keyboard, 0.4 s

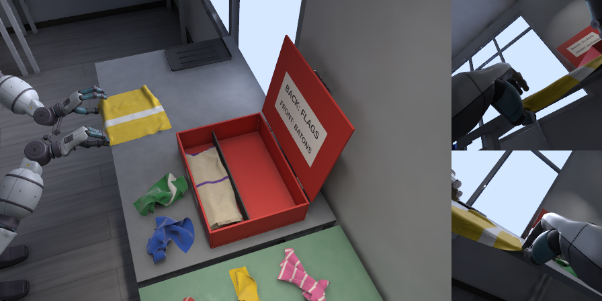R -500 1242 1039, 73 63 25, 60 -77 21, 0, tips 19 55 150, 29 67 154, 6 66 153. L -563 1255 1280, 87 38 31, -36 93 -12, 60, tips 21 -18 153, 30 -98 155, 6 -98 155. Base. Camera 1254, 0 78 63, 100 0 0

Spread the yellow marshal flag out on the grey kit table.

L> a10 r3 s4 x5 thumb 0 -3 0 index 0 2 0 middle 0 3 0
